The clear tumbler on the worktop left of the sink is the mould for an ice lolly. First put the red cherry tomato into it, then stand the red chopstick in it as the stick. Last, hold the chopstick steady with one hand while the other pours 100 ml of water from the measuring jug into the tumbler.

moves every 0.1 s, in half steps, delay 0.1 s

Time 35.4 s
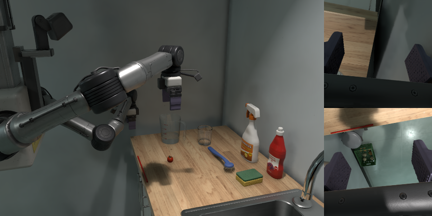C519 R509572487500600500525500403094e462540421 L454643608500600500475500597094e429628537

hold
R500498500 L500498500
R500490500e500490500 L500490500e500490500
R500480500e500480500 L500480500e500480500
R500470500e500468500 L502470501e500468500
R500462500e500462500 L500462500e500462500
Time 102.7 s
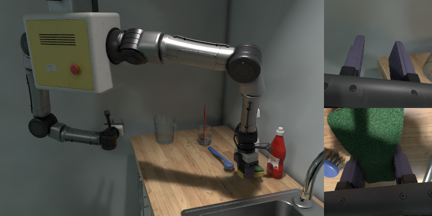C519 R587652491507600503532500405041e567531462 L441622571506493600600500494039e359612540

hold
hold
hold
R500514500
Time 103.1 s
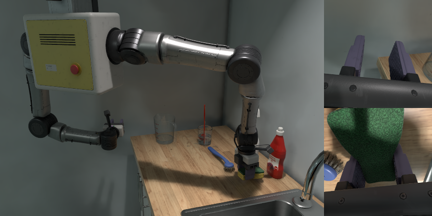C519 R587652491507600503532500405041e567531462 L441622571506493600600500494039e359612540

R500528500
R498532500
R498526500500500500540
R502514500500500500540
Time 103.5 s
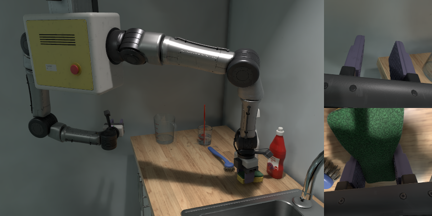C519 R587658491507600503532500405041e568535466 L441622571506493600600500494039e359612540

R500504500500500500540
R500500500500500500540
R500500500500500500529
hold
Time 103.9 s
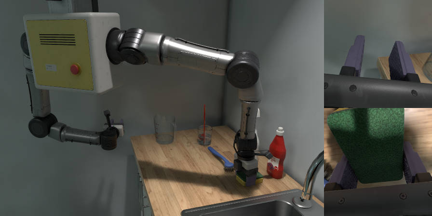C519 R587658491507600503532500405073e568536466 L441622571506493600600500494039e359612540

hold
hold
R500496500
R498476500
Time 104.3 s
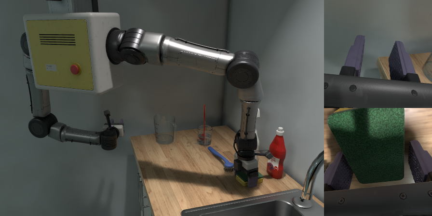C519 R587658491507600503532500405084e568536466 L441622571506493600600500494039e359612540

R496450498
R490426495
R480416493
R466416490
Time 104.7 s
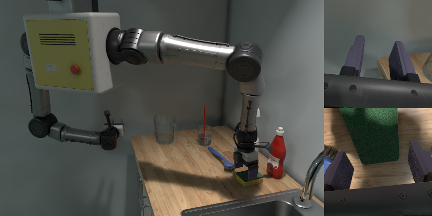C519 R586647490507600503532500405084e567528460 L441622571506493600600500494039e359612540

R457420486
R447426483
R443436481
R461462488e478472463
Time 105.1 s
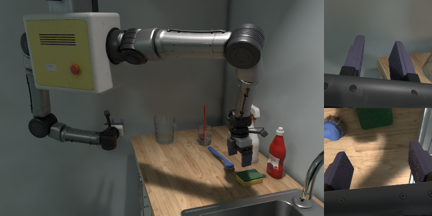C519 R575629486508600503532500405084e560513445 L441622571506493600600500494039e359612540

hold
R498500502
hold
hold
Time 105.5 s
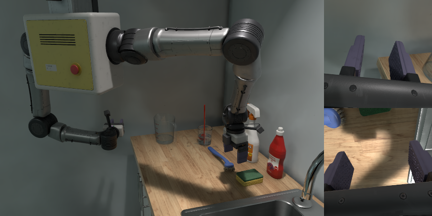C519 R573627486507600503532500405084e559512442 L441622571506493600600500494039e359612540

hold
hold
hold
hold
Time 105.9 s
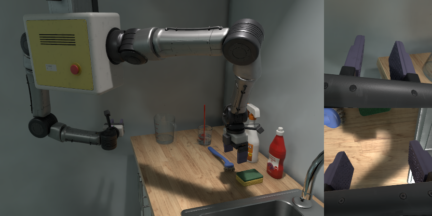C519 R573627486507600503532500405084e559512443 L441622571506493600600500494039e359612540

hold
hold
hold
hold
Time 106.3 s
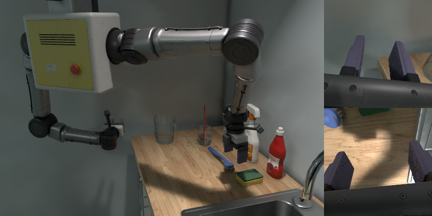C519 R573627486507600503532500405084e559512443 L441622571506493600600500494039e359612540

hold
hold
hold
hold
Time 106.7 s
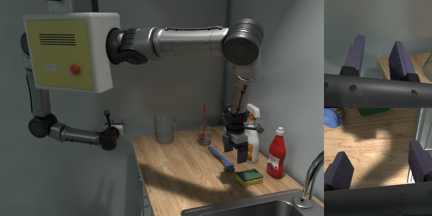C519 R573627486507600503532500405084e559512443 L441622571506493600600500494039e359612540

done
